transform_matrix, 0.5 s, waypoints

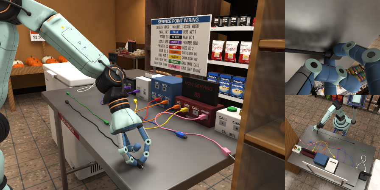R 328 -314 811, -1 -58 -81, -1 -81 58, 19, tips 0 28 103, 12 3 144, -11 1 142. Base. Camera 31 -738 1153, 57 77 -28, 81 -59 1
matrix: 1.000 -0.015 -0.010 0.328 -0.018 -0.814 -0.580 -0.314 0.000 0.580 -0.814 0.811; gripper: 0.019; thumb: 0.000 0.028 0.103; index: 0.012 0.003 0.144; middle: -0.011 0.001 0.142
base: 0.000 0.000 0.000

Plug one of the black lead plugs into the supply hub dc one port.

matrix: 1.000 -0.014 -0.011 0.328 -0.018 -0.815 -0.579 -0.314 -0.001 0.579 -0.815 0.810; gripper: 0.004; thumb: 0.000 0.027 0.101; index: -0.007 -0.001 0.133; middle: 0.008 0.001 0.131
